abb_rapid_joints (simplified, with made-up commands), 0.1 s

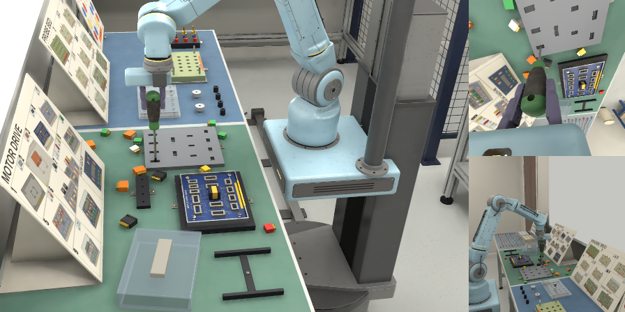R joints -28 20 -11 100 -10 69 -96, 508 172 177, 0 7 -100, -100 1 0, 32. Torso joints 420. Base. Camera 562 1447 852, -16 -82 -54, -99 16 4
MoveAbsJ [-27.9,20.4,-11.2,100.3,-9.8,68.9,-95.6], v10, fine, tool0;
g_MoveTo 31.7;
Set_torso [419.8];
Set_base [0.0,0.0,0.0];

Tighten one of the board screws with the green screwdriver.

MoveAbsJ [-30.4,21.1,-12.4,99.2,-15.2,70.8,-92.4], v100, fine, tool0;
g_MoveTo 0.4;
